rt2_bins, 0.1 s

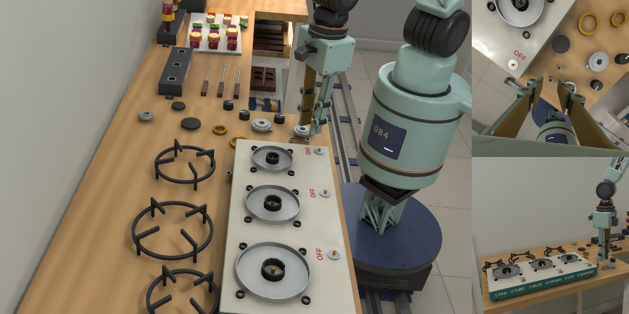R 533 0 85, 0 1 -100, -22 -98 -1, 37. Base. Camera 1406 683 743, -54 -60 -59, -77 63 7

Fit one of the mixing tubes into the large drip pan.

0 128 128 124 128 128 128 222 128 128 128
